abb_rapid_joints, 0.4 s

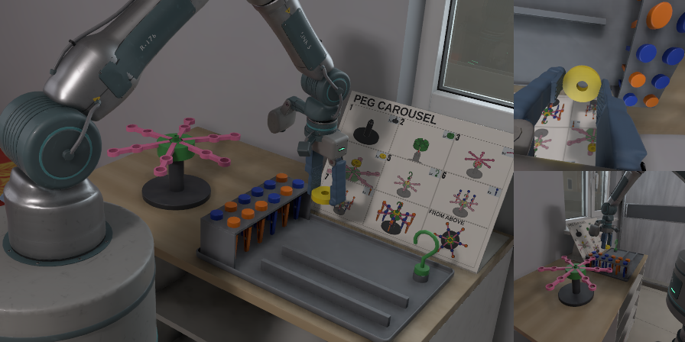R joints 27 45 97 7 35 -9, 568 -251 125, 8 4 -100, 39 92 6, 54. Torso joints 243. Base. Camera -744 -704 835, 82 37 -44, 43 -90 3
MoveAbsJ [26.7,45.2,97.1,6.7,34.7,-8.7], vmax, fine, tool0;
g_MoveTo 53.8;
Set_torso [242.9];
Set_base [0.0,0.0,0.0];

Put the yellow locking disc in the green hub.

MoveAbsJ [15.0,37.6,105.8,8.3,31.2,-12.4], vmax, fine, tool0;
g_MoveTo 47.6;
Set_base [0.0,-0.1,0.0];
